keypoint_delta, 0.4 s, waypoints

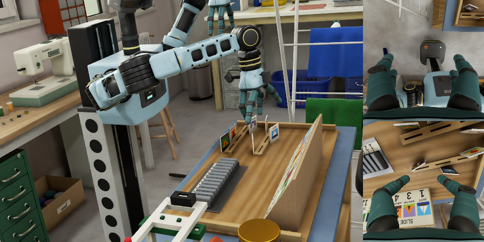R 169 437 1167, 10 99 -9, 62 1 79, 52, tips 19 -34 131, 19 34 131, -19 92 115, -19 -92 115. L 116 250 1585, 0 100 0, -41 0 -91, 112, tips 19 66 131, 19 -66 131, -19 -66 131, -19 66 131. Base. Camera 560, -4 35 94, 99 12 0

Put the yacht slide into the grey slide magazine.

R567538552491501499510500493t500500500i500500500m500499501r500501501 L500500501501500499501500499 B500500500
